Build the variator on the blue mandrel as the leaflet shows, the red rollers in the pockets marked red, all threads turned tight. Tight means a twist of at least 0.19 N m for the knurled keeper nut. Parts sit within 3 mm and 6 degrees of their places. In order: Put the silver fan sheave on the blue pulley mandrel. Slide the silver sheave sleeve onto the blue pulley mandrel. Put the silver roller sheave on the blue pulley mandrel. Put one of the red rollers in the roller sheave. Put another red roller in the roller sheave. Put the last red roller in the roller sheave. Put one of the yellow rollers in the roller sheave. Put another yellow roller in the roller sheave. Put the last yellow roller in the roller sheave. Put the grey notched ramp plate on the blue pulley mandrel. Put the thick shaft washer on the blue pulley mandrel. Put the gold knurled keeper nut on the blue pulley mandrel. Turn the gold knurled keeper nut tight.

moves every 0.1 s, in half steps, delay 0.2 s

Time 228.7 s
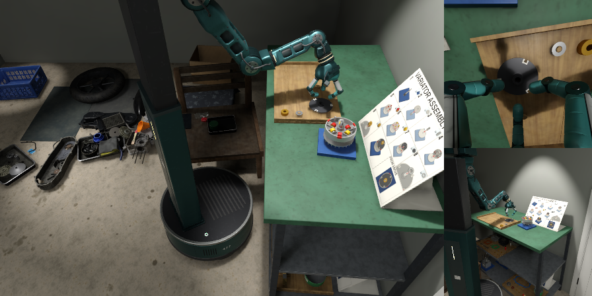C546 R588722532500600500428500569041t500470637i524514636m475514636e511679536

Rt500499498
Rt500502496
hold
Rt500503498
Rt500502499
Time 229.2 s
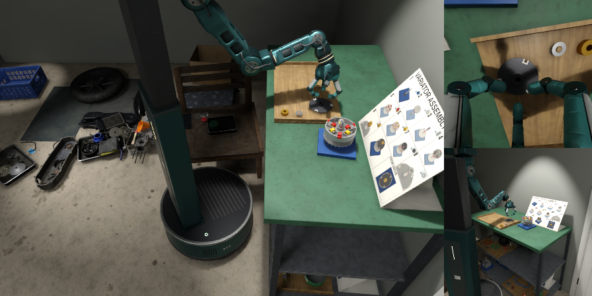C546 R588721532500600500428500569039t500470637i523513636m477513636e511679536

hold
Rt500501500
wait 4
R500526500
R500550500
R500554502
R500544502
R500534500
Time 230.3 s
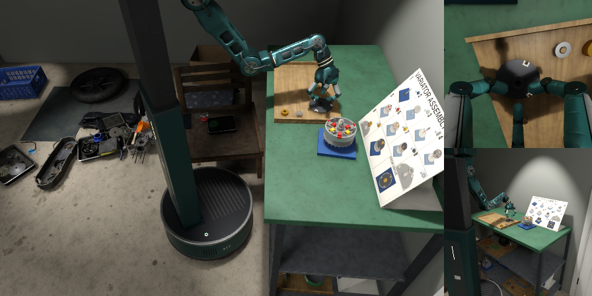C546 R588728532500600500428500569037t500473636i523513636m477513636e510680536

R500524500
R498512500
hold
R500500500
hold
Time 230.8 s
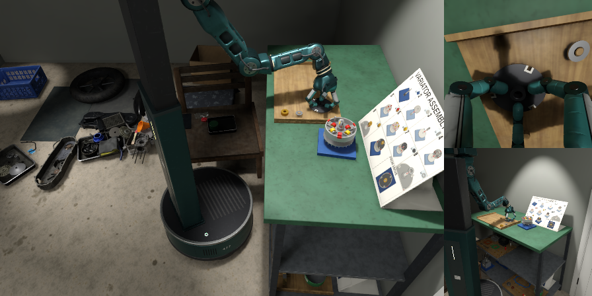C546 R588735532500600500428500569037t500473636i523513636m477513636e510680536

R500500500500498500500t500503500i498499500m502499500
Rt500508500i493496500m507496500
Rt500512500i490494500m510494500
Rt500510500i490494500m510494500
Rt500498499i500500499m500500499
R500500500t500499497i497498495m503498495
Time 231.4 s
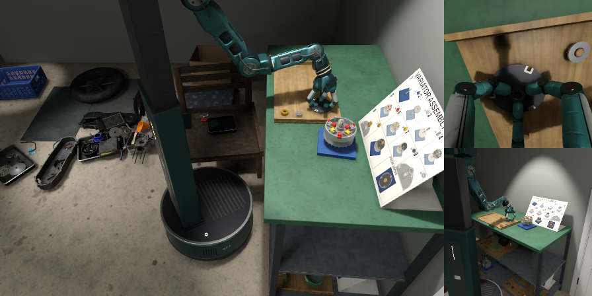C546 R587735532500600500427500569025t500480636i518511637m482510637e509680536

Rt500502495i493496492m507496492
Rt500502498i496498496m505497496
Rt500503500i496497499m505497499
Rt500503499i494497498m506497498
Rt500504498i493496497m507496497
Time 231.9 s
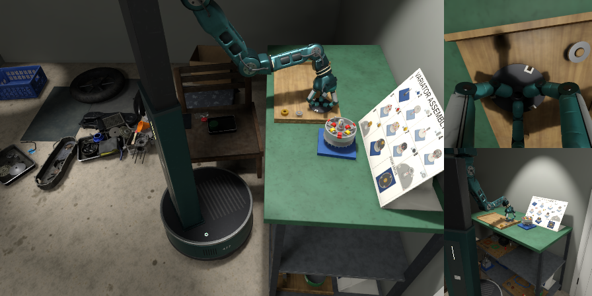C546 R588735532500600500427500569020t500481635i516509634m484509635e509680536

Rt500504498m507496496
hold
R500496500
R500468498
R502438492500502500500
R504422474500504500500t500505497i492495495m508496495
R503422454500506500500m507496495
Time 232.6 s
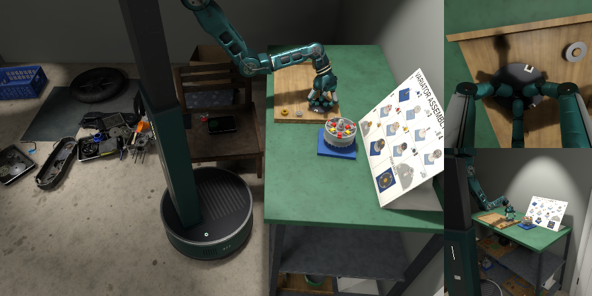C546 R587733532500600500427500569020t500481636i516509636m485509636e509680536

R504434432500508500500t500506496i491495494m508495494
R507450414500510500500t500507496i490494493m509495493
R508462406500512500500t500507495i489494492m510494493
R508466404500512500500
R506466404500510502500
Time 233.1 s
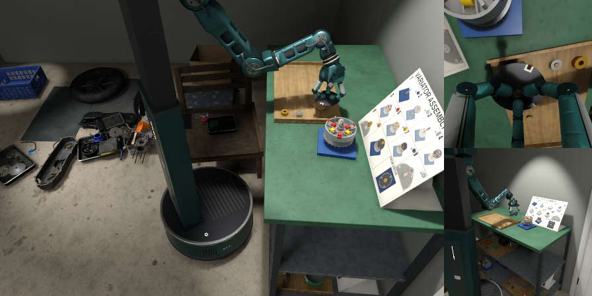C546 R589713515500600500433500574020t500481636i516509636m485509636e515677528

R506466404500510500500
R506468404498510500500
R506470410498510500500
R507478422500508500500
R506492438500506500500
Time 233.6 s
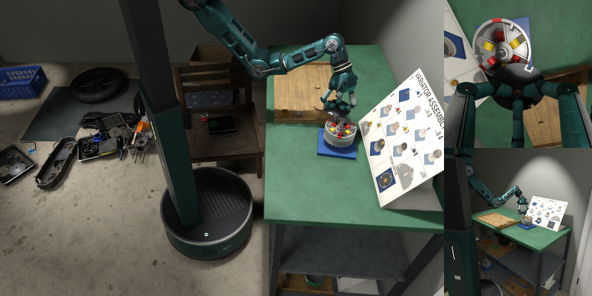C546 R591705488500600500441500580019t500481636i516509636m485509636e522670516

R502506462
R499516484
R498512496
hold
hold
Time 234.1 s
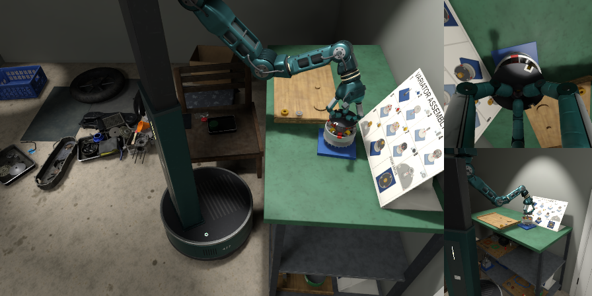C546 R592705476499600501443499583019t500481636i516509636m485509636e523668511

hold
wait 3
R500500502
R502502504
R502506504
R500508502
